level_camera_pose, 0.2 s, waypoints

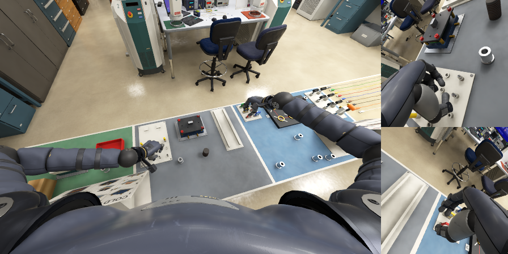R 334 582 459, 0 100 0, -25 0 97, 25, tips 15 27 125, 24 67 126, 6 66 125, -10 40 66, -22 39 60. L -177 677 236, 0 100 0, -50 0 -86, 6, tips 17 -32 107, 18 -62 108, 7 -44 74, -10 -40 66, -21 -39 59. Base. Head 0 59. Camera 734, 0 85 52, 100 0 0
R584646365500600500475500597025t500500500i500500500m500500500r500500500l500500500 L456669309500600500450500414006t500500500i500500500m500500500r500500500l500500500 B500500500 E500500

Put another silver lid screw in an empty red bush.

L455671309500600500450500414005
